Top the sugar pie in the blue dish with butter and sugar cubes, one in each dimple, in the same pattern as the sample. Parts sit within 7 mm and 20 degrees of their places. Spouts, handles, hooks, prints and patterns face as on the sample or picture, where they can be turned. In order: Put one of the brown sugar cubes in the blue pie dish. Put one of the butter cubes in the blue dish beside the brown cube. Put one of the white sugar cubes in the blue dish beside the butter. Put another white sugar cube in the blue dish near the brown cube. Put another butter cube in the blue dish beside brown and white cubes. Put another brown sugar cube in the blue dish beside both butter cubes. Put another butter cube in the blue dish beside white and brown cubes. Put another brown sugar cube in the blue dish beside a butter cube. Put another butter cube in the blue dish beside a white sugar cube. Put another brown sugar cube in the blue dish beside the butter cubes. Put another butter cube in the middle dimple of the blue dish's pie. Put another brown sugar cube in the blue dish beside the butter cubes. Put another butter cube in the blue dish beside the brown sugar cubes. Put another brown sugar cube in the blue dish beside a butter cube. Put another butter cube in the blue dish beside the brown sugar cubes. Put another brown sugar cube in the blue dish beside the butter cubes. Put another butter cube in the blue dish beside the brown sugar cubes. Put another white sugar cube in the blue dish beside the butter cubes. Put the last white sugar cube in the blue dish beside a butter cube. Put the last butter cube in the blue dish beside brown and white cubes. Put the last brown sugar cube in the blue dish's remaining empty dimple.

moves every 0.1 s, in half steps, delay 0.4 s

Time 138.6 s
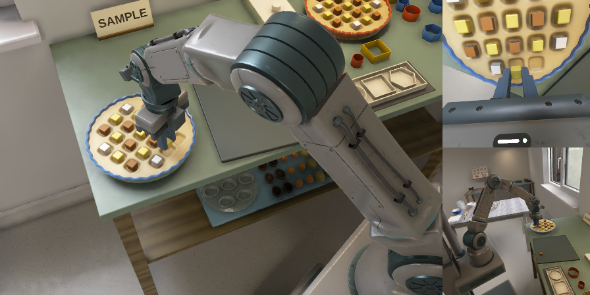C554 R475696390500600499556501583018e520585335

hold
R500502500
hold
hold
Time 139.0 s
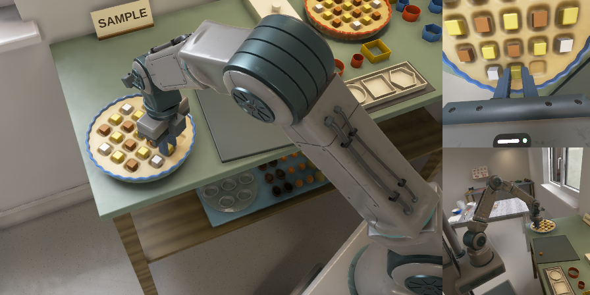C554 R475700391500600499556501583018e518587336

hold
R500482500
R504466500500498500500
R527458506500496500500
R554460514500492500500
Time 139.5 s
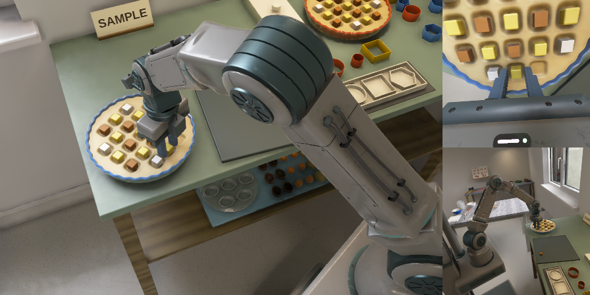C554 R475701391500600499556501583028e518587337

R583468523500488500500
R604480527500488500500
R612488529500488500500e553470511
R612494529499486497500
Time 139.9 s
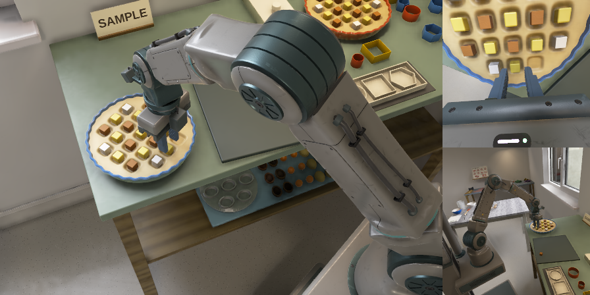C554 R477695391500600499555500583028e521584336

R612498529499486497500
R613500530500486500500
R614500529500486500500
R612502529501486498500
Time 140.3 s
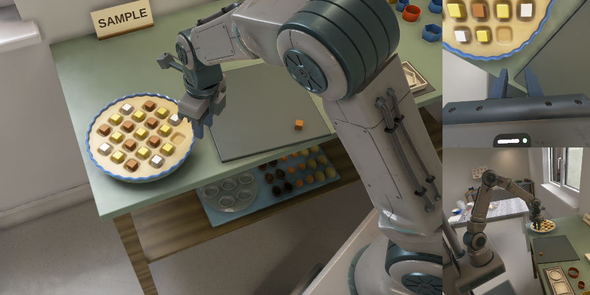C554 R497690396499600499548501588028e533576338

R607508529501486498500
R604512527501486498500
R589516521500488500500
R568520517500488500500
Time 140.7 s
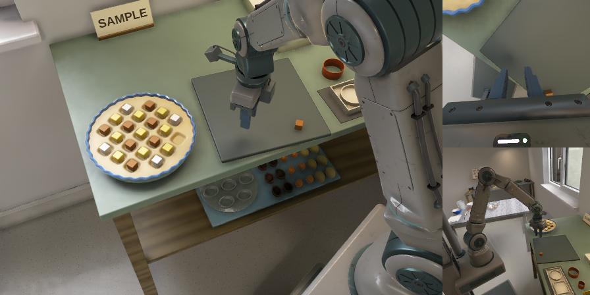C554 R521690402500600499538501593028e544572342

R542522511501490498500
R519520506501492498500
R506512501
hold
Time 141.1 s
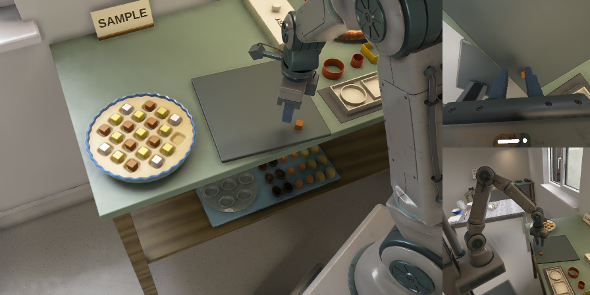C554 R543692408500600499528501596028e552571347

R500500500
hold
R500502500
R500514500
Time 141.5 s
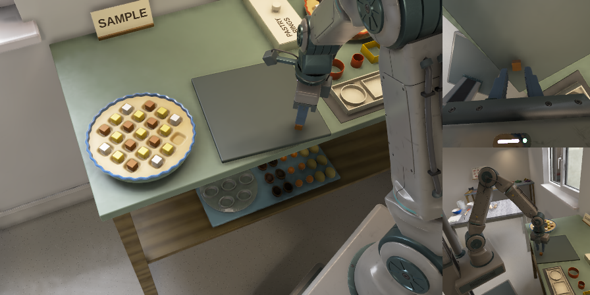C554 R549696409500600499523501597028e553572351

R500528500
R500532500e483516518
R500528500500500500497
R500518500
R500508500500500500497
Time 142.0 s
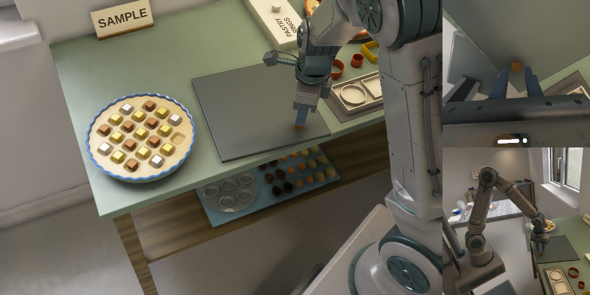C554 R549697409500600500523500597028e553573351

R500502500
R500500500500498500497
hold
R500500500500500500497
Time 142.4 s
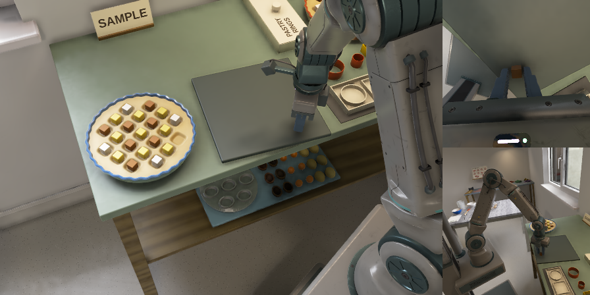C554 R549703409500600499523501597025e550575355

hold
hold
hold
R500486500
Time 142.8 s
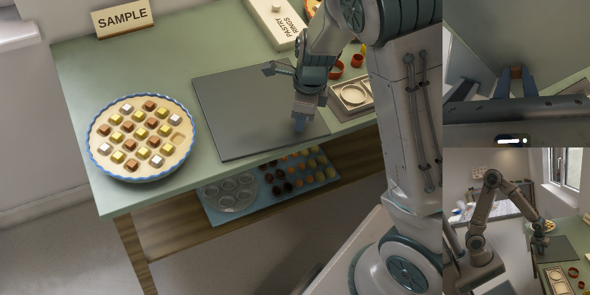C554 R549703409500600499522501598019e550576355

R500470500
R490454497500504500500
R475446495500508500500
R443450491500512500500
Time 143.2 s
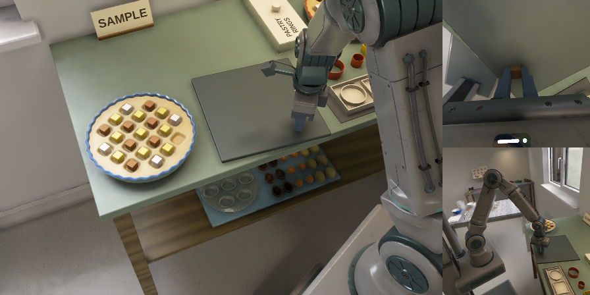C554 R549703409500600499522501597017e550576355

R414462487500514500500
R393478482500514500500
R387486481499514502500
R385492480499514502500
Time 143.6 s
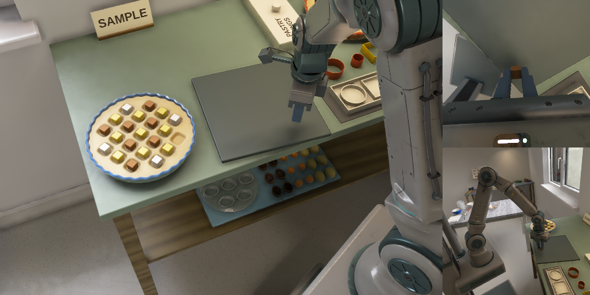C554 R545693409500600500526500597017e552572349

R387498481500514500500
R385502480500512500500e441524486
R385504480499512502500e439528487
R391506483499514502500
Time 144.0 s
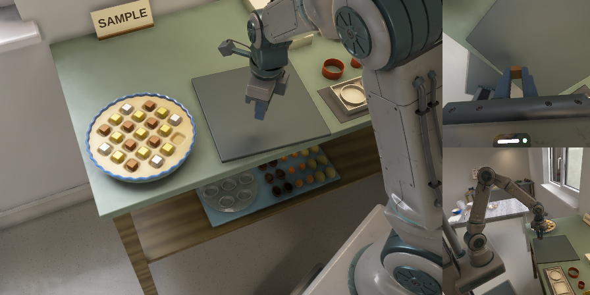C554 R522688405500600499536501593017e546572343

R401510484500514500500
R416514486500514500500
R435518489499512502500
R460520494499510502500
